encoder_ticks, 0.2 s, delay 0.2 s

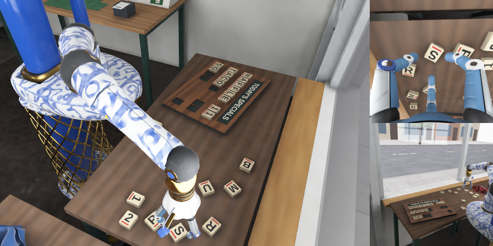R joints 49 71 45 55 -46 69 -160, 594 -312 57, 0 0 -100, -86 50 0, 63, tips 0 -39 147, 34 20 146, -34 20 147. Torso joints 575. Base. Camera 759 -642 777, -31 65 -69, 90 44 0
2607,2856,2565,2674,1524,2837,225,63,0,-39,147,34,20,146,-34,20,147,575,0,0,2048

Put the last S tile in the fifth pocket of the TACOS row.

2606,2856,2565,2673,1523,2837,225,63,0,-39,147,35,20,147,-35,20,147,575,-8,-16,2048
